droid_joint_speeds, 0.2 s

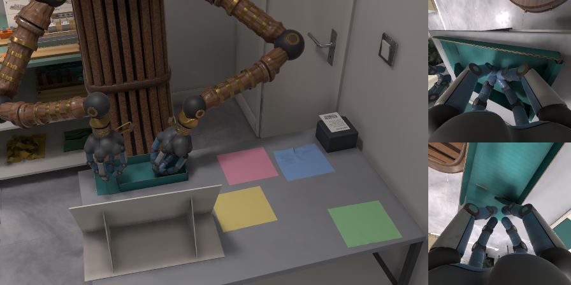R joints 60 45 -98 123 47 -108 81, 504 -160 64, 1 0 -100, 93 -37 1, 20, tips 0 -20 179, 20 0 179, 0 20 178, -20 0 179. L joints 52 67 -120 119 63 -50 27, 476 19 13, -1 -48 -88, -69 64 -35, 0, tips 0 4 171, 14 -2 177, 4 -14 177, -9 -7 173. Torso joints 349. Base. Camera 1927 -187 1296, -75 21 -62, 28 96 -1

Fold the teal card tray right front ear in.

[0.05, 0.62, -0.46, 0.45, 0.41, 0.33, 0.21, 0.90, 0.000, 0.000, 0.000, 0.000, 0.000, 0.000, 0.000, 0.000, 0.000, 0.000, 0.000, 0.000, 0.00, 0.00, 0.00, 0.00, 0.00, 0.00, 0.00, 1.00, 0.000, 0.000, 0.000, 0.000, 0.000, 0.000, 0.000, 0.000, 0.000, 0.000, 0.000, 0.000, -0.001, 0.000, 0.000, 0.00]
